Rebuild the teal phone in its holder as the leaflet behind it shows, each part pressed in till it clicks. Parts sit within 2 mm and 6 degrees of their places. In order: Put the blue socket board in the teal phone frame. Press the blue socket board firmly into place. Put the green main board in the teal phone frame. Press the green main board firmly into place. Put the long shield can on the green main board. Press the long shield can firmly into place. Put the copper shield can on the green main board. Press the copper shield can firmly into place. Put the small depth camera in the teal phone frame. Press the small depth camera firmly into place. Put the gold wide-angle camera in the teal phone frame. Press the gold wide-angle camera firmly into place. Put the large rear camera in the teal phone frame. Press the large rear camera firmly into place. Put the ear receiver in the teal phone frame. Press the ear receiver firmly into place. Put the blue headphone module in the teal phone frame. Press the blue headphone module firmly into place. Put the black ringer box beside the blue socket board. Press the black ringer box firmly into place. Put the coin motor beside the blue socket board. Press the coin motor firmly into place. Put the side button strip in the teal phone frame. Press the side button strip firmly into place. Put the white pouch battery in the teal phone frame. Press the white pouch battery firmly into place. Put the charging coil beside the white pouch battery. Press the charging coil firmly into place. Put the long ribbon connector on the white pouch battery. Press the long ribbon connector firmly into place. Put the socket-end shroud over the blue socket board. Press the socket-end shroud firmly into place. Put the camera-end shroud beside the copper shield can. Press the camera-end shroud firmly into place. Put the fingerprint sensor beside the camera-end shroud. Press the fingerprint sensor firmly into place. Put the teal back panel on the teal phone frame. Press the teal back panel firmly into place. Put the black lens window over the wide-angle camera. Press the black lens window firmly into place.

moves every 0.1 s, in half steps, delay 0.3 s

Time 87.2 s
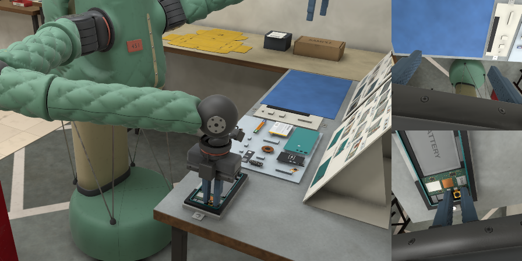C528 R513643437500600500589500454014e387582458 L608573610500600500440500420110e595550731

R500498504
R500500504
R499504503
R499508503
R499510503
R499516503e513500499
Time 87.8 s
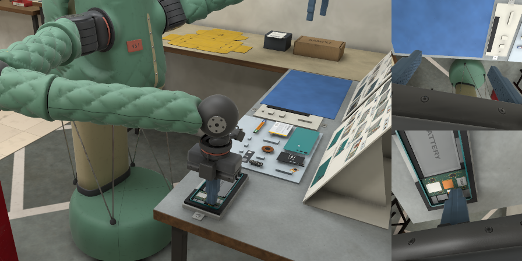C528 R513644437500600500589500454000e387582458 L608573610500600500440500420110e595550732

R498520501e515506498
R499520503e515510498
Re515512498
hold
hold
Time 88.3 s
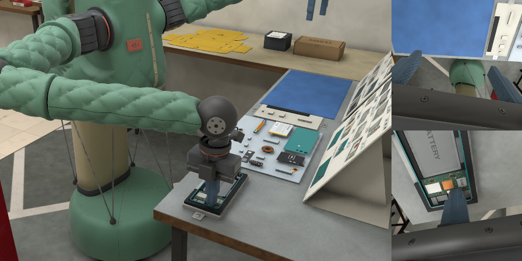C528 R513645437500600499589499454000e388582458 L608573610500600500440500420110e595550731

R498502504
R500484512500498500522
R509466543
R519450579e521484500
R525454606e532478500
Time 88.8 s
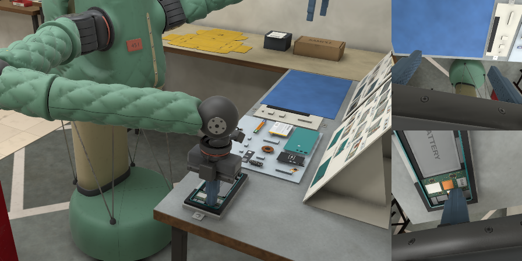C528 R513644437499600500589500454000e388582458 L608574610500600500440500420110e595550731

R531466616
R534478621
R533484620
R533488624e560490500
R531492621e563492500
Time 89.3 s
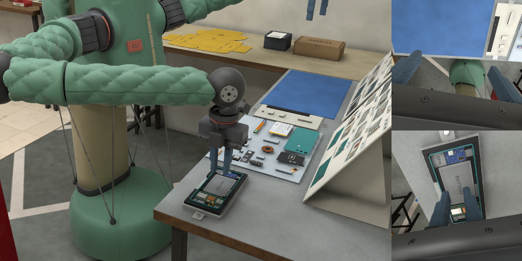C528 R519635460500600499589500455022e391578458 L608573610500600500440500420110e595550732

R531494623502500499500e571494502
R531498621e575494505
R532502622e580496506
R530504619e588498511
R531508621e591496514
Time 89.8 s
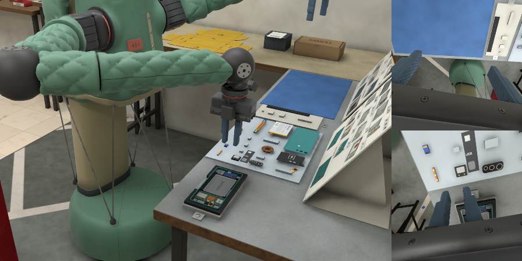C528 R528634493500600499589500454022e404575458 L608573610500600500440500420110e595550732

R528512616
R525516599
R520520581
R513520557
R507518540
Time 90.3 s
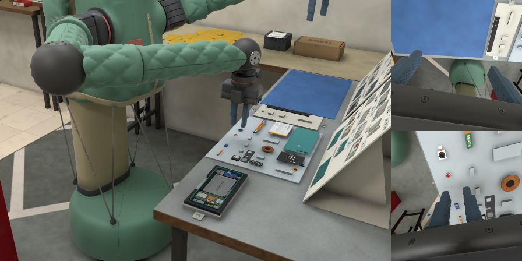C528 R536636524500600499589500454022e425573461 L608573610500600500440500420110e595550731

R502512520
hold
R497498499
hold
hold
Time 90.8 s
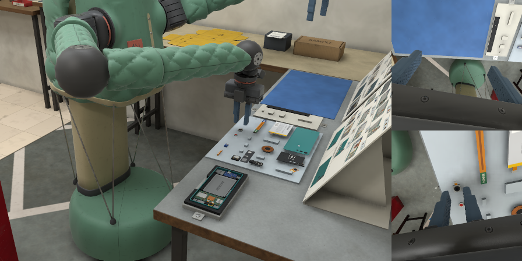C528 R540641535500600500589500454022e437575463 L608573610500600500440500420110e595550731

hold
R496498498
hold
R496498498
hold
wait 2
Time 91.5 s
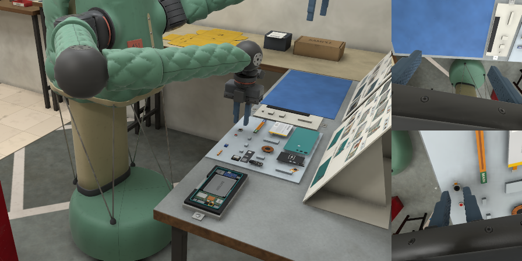C528 R539641535500600500589500454022e436575463 L608573610500600500440500420110e595550732

R498508501
R498520501
R498522501e510514501
R497518499e511510503
R497514499e508508502
R497510499
R498504501
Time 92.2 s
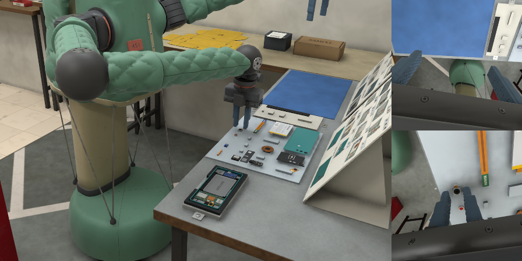C528 R540645535500600500589500454022e437576463 L608573610500600500440500420110e595550731

hold
R497498499500500500497
R497498499500500500496
hold
R497498499500500500497
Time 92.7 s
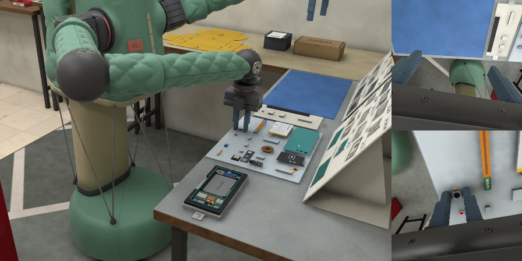C528 R540648535500600500589500454022e437577463 L608573610500600500440500420110e595550731

R497496499
R497496499500502500497
hold
R498498501
R498496501
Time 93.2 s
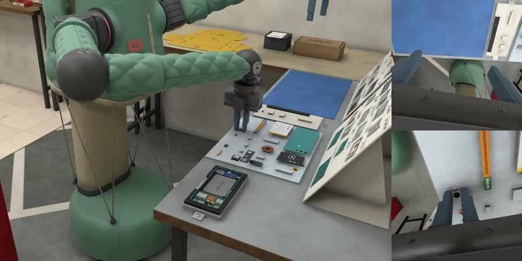C528 R540648535500600500589500454015e437577463 L608573610500600500440500420110e595550731

R497490499
R497482499
R497476499
R498474501
R498476501
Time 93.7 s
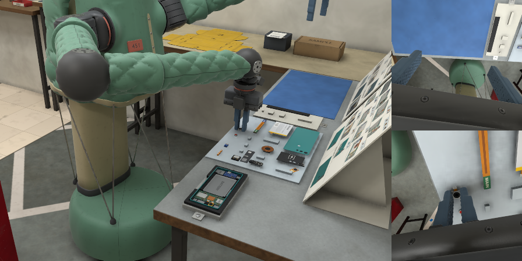C528 R540646535500600500589500454013e437577463 L608573610500600500440500420110e595550731

R497482499
R497490499
hold
hold
R494488482
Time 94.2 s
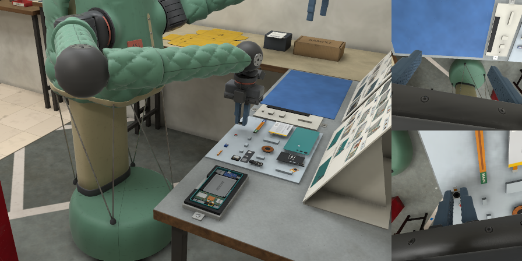C528 R540641535500600500589500454013e437575463 L608573610500600500440500420110e595550731

R489478462
R481472432
R473474407e435498485
R468478387e429502486
R468482378e425504486
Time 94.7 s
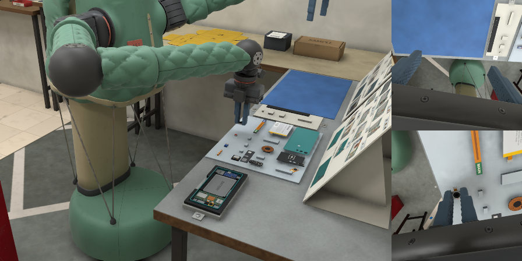C528 R538639530500600500589500454013e434574462 L608573610500600500440500420110e595550731

R468488375500498500500
R468490375
R468494375
R467496373e451512496
R467498376e460506498
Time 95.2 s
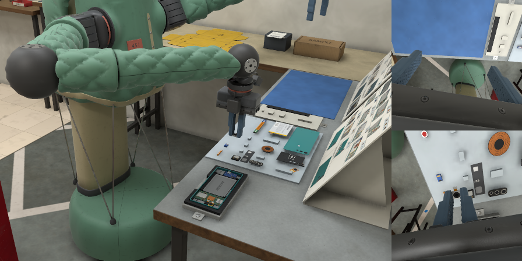C528 R531635499500600500589500455013e413574459 L608573610500600500440500420110e595550732

R468500375e462508499
R469502377e469512499
R468506375e477512500
R471510387
R475512401
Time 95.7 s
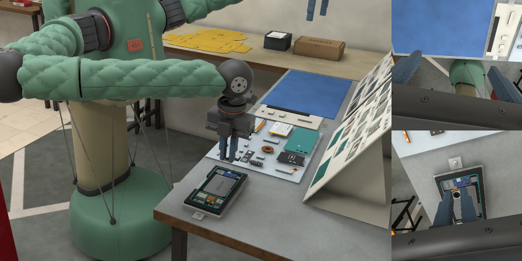C528 R523635465500600500589500455013e397576458 L608573610500600500440500420110e595550732

R481514421
R484516442
R490516464
R494516478
R497514490
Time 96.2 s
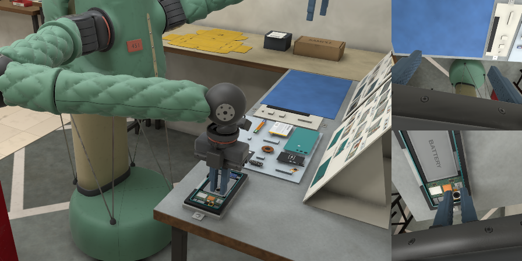C528 R516639438500600501589501455013e391579458 L608573610500600500440500420110e595550732

R498512501
R500506504
hold
hold
hold
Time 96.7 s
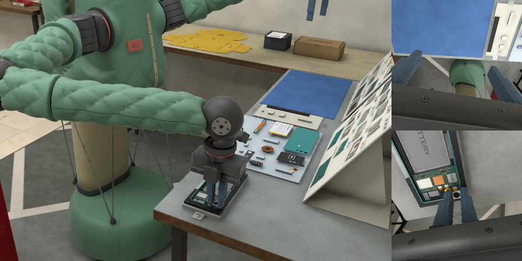C528 R515643434500600500589500455013e390581458 L608573610500600500440500420110e595550732

hold
hold
R500496504
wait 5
R499498503
hold
R499498503
R498498501500500500504
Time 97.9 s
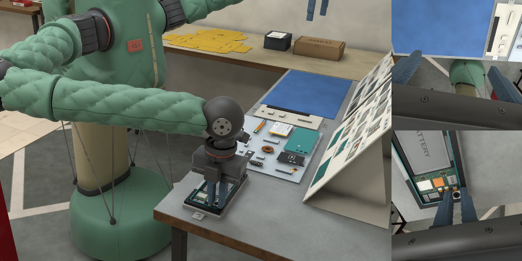C528 R515643434500600500589500455013e390582457 L608573610500600500440500420110e595550732

hold
hold
R499492503
R499490503
R499490503
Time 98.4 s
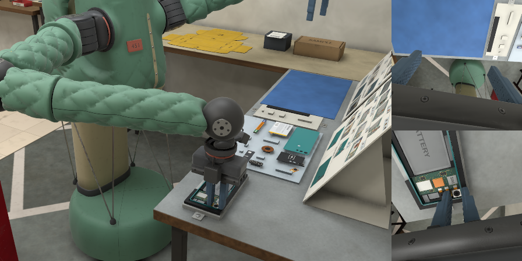C528 R515644434500600500589500454017e390582457 L608573610500600500440500420110e595550732

hold
hold
hold
R496498509499500498483
R495502515
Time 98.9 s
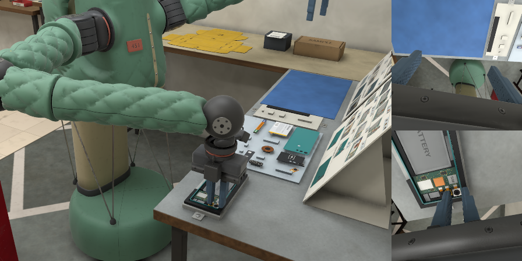C528 R515643434500600500589500454017e390581457 L608573610500600500440500420110e595550732

R495504512
R499506505
R499508503e518498499
R499510503
R499516503
R499520503
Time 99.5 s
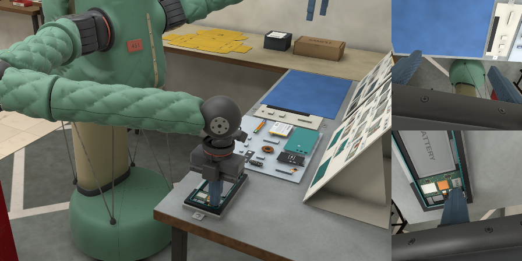C528 R514644436500600500589499454000e389582458 L608573610500600500440500420110e595550732

R499520503501500502500
hold
hold
R500502504
R506482510502500499540
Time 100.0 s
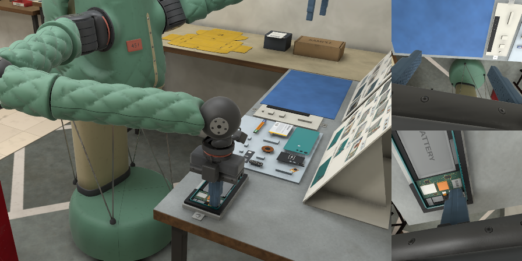C528 R514645436501600499589499454000e389581458 L608573610500600500440500420110e595550731

R531460533502500499540
R556444560500500500540
R576450583500500500540
R586466591500500500536e594480503
R591480592
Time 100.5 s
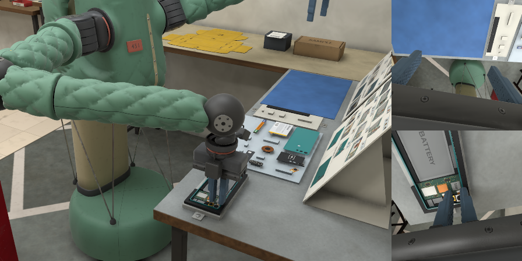C528 R517642439500600500589500454024e392580457 L608574609500600500440500420110e595550731

R592486594
R591494592
R592498594e612498518
R591506592e613498522
R586510587e607504525
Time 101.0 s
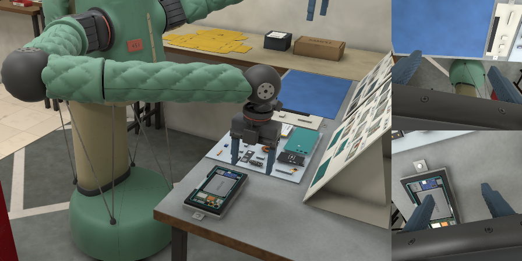C528 R540634461500600500589500454078e413576458 L608573610500600500440500420110e595550731

R573516578e596512525
R560520562e579514523
R541522543
R526522529
R511512515
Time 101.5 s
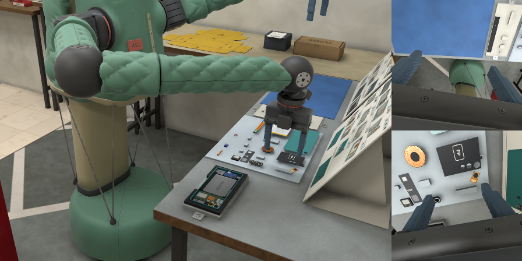C528 R563636485499600500589500454078e438575464 L608573610500600500440500420110e595550732

hold
R497498499
hold
hold
hold
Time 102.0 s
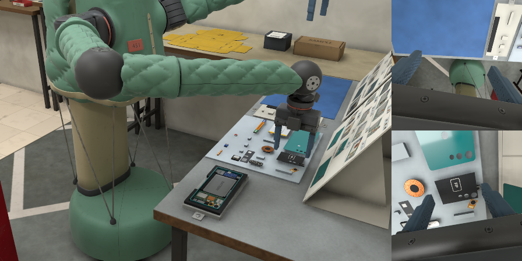C528 R570641492500600500589500454078e446576466 L608573610500600500440500420110e595550732

R496498498
hold
hold
hold
R497510499
R497522499
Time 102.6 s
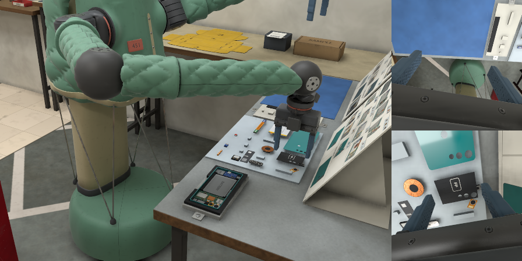C528 R570641491500600500589500454078e446577466 L608573610500600500440500420110e595550732

R497524499
R499514498
R497506499
hold
hold
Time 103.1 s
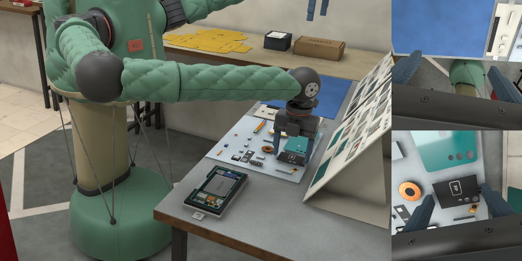C528 R570646491500600500589500454078e446579466 L608573610500600500440500420110e595550732

R497498499500500500497
hold
hold
R497496499502498499497
hold
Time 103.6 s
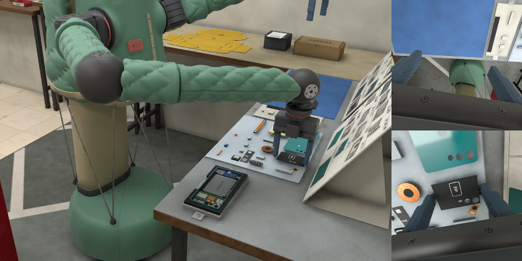C528 R570646491500600500589500454075e446579466 L608573610500600500440500420110e595550732

R497498499500500500497
R498498501
R498498501500500500497
hold
hold
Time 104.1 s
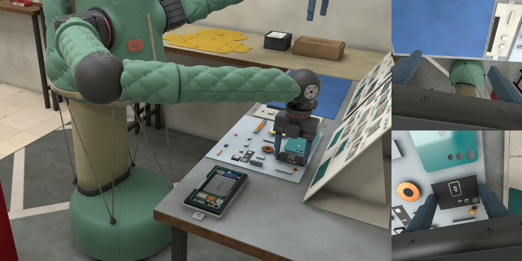C528 R570646491500600500589500455069e446579466 L608573610500600500440500420110e595550732

hold
R497492499
R497488499
R497480499
R498474501
R498472501
R497476499
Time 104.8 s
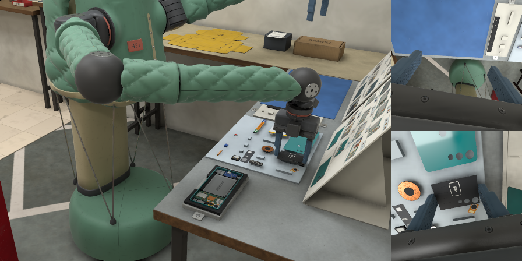C528 R570645491500600500589500455069e446579466 L608573610500600500440500420110e595550732

R497486499
hold
hold
hold
R494482494
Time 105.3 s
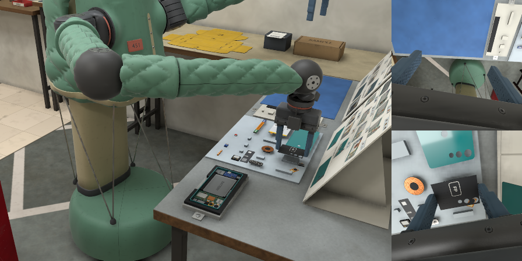C528 R570640491500600500589500455069e446577466 L608573610500600500440500420110e595550732

R488468484
R477466460499502498500
R465478440
R466504439e476508491
R473528451
R484536472
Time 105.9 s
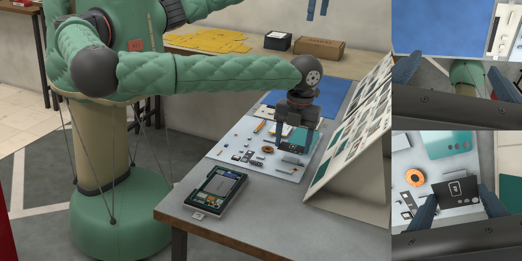C528 R568636487500600500589500454069e443575465 L608573610500600500440500420110e595550732

R491536484
R495528496
R497520499
R497512499
R497508499
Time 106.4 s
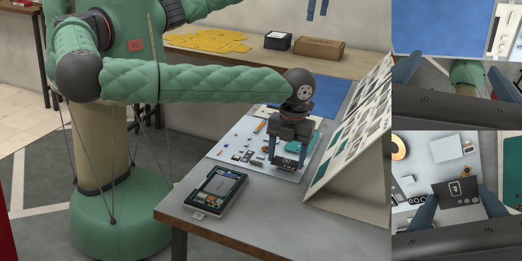C528 R563642476500600500589500454069e437578463 L608573610500600500440500420110e595550732

R498504501
R498500501500500500506
hold
hold
hold
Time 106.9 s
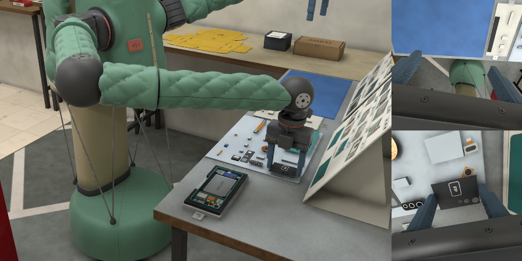C528 R563646476500600500589500454069e436580462 L608573610500600500440500420110e595550732

hold
R498492501
R498484501
R497476499
R497474499
R497482499
hold
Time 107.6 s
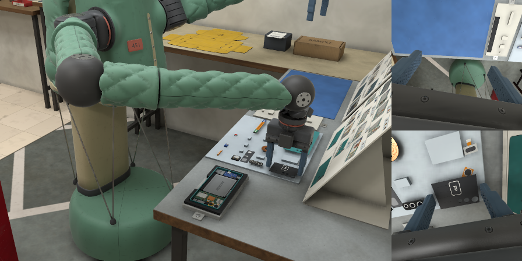C528 R563645476500600500589500454075e437579463 L608573610500600500440500420110e595550732

R497496499
hold
R499496503500498500460
R512488509500496500460
R528480516500494500460
R546482527500492500460
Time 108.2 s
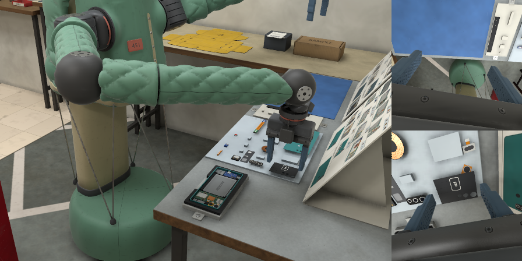C528 R563642476500600500589500454075e436578463 L608573610500600500440500420110e595550732

R557492534500490500465e573498526
R550504531500492500500
R536512523499494498500
R516510511
hold
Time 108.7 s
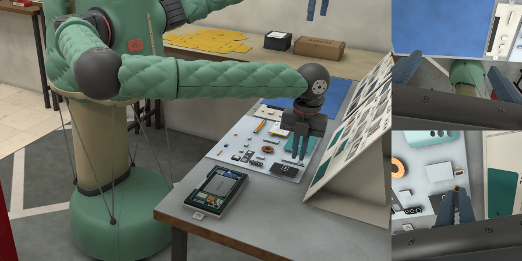C528 R574639482500600500592500461000e446577466 L608573610500600500440500420110e595550732

hold
hold
hold
hold
R498514501
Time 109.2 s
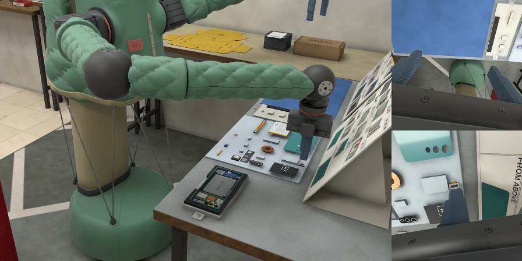C528 R577641484500600500593500462000e451577468 L608573610500600500440500420110e595550732

R498528501501502502500
R498532501
R500522500
R500512500
R502504499499498498500
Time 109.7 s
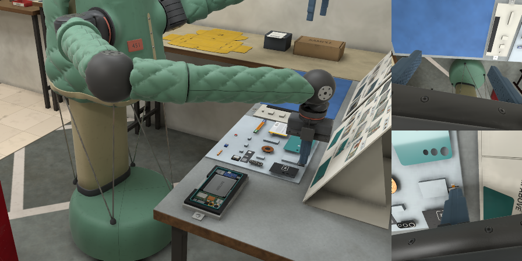C528 R577645484499600500592501461000e452579468 L608573610500600500440500420110e595550732

R502504499501486497500
R503504501502472499500
R501504502500464500500
R499504503500462500500
R499504503499460498500
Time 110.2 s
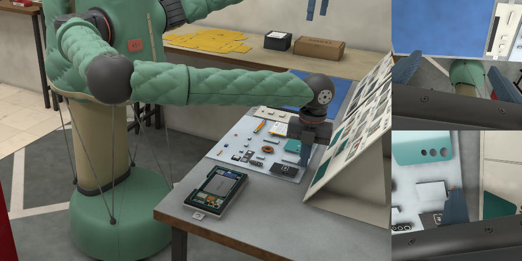C528 R578647484500600500595500468000e452580468 L608573610500600500440500420110e595550732

R499504503500458500500
R498504504500460500500
R498504504502460499500
R498504504502460499500
R498504504500460500500e513504506
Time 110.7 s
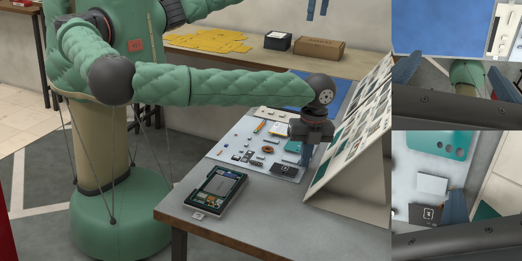C528 R578647485500600500600500502000e453581468 L608573610500600500440500420110e595550732

R498504504500460500500
R498504504500460500500
R498504504500460500500
R498504504500460500500
R497504502502460499500
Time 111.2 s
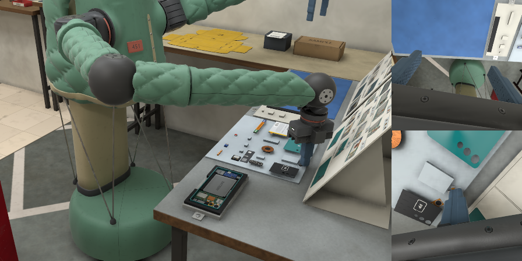C528 R579647485500600500593500537000e453581468 L608573610500600500440500420110e595551731

R497504502502460499500
R497504502500460500500
R498504501500460500500
R499504503500458500500
R498504501500460500500
